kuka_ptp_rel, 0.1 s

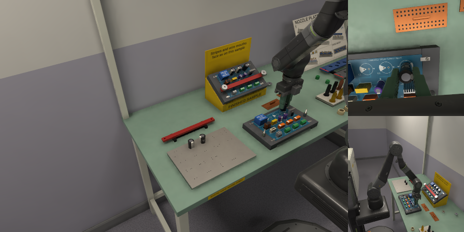R joints 7 36 106 0 38 -7, 442 -114 54, 0 0 -100, -1 -100 0, 23. Torso joints 506. Base. Camera -99 684 693, 72 -33 -61, -48 -88 -8

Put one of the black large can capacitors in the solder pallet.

PTP_REL {A1 0.02, A2 0.25, A3 0.05, A4 0.00, A5 -0.30, A6 -0.02}
GRIP(0.3)
